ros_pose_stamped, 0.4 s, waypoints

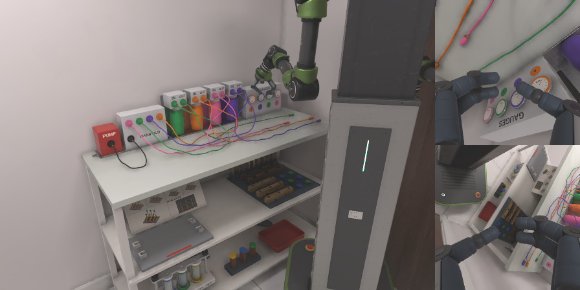R 169 -96 150, -13 63 -77, -11 76 64, 22, tips 0 -20 129, 12 19 131, -12 19 130. L 441 448 163, 24 -1 -97, 1 100 -1, 22, tips 0 20 130, 12 -19 130, -12 -19 131. Base. Camera -1202 175 591, 87 29 -40, 30 -95 -4
right_pose: {position: {x: 0.1686, y: -0.0965, z: 0.1499}, orientation: {x: 0.075, y: -0.937, z: -0.337, w: 0.043}}
right_gripper: {position: 0.0219}
right_thumb: {thumb_x: 0.0000, thumb_y: -0.0202, thumb_z: 0.1294}
right_index: {index_x: 0.0115, index_y: 0.0190, index_z: 0.1305}
right_middle: {middle_x: -0.0115, middle_y: 0.0186, middle_z: 0.1304}
left_pose: {position: {x: 0.4412, y: 0.4478, z: 0.1625}, orientation: {x: 0.002, y: 0.993, z: -0.005, w: 0.120}}
left_gripper: {position: 0.0217}
left_thumb: {thumb_x: 0.0000, thumb_y: 0.0200, thumb_z: 0.1298}
left_index: {index_x: 0.0115, index_y: -0.0190, index_z: 0.1302}
left_middle: {middle_x: -0.0115, middle_y: -0.0186, middle_z: 0.1306}
base: {forward: 0.0000, left: 0.0000, turn_left: 0.000}

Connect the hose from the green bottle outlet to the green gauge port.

right_pose: {position: {x: 0.1688, y: -0.0965, z: 0.1498}, orientation: {x: 0.076, y: -0.937, z: -0.337, w: 0.043}}
right_gripper: {position: 0.0217}
right_thumb: {thumb_x: 0.0000, thumb_y: -0.0200, thumb_z: 0.1293}
right_index: {index_x: 0.0115, index_y: 0.0188, index_z: 0.1305}
right_middle: {middle_x: -0.0115, middle_y: 0.0194, middle_z: 0.1309}
left_pose: {position: {x: 0.5442, y: 0.3371, z: 0.0906}, orientation: {x: 0.261, y: 0.956, z: -0.052, w: 0.126}}
left_gripper: {position: 0.0221}
left_thumb: {thumb_x: 0.0000, thumb_y: 0.0199, thumb_z: 0.1300}
left_index: {index_x: 0.0115, index_y: -0.0191, index_z: 0.1299}
left_middle: {middle_x: -0.0115, middle_y: -0.0184, middle_z: 0.1306}
base: {forward: -0.0001, left: -0.0002, turn_left: 0.000}
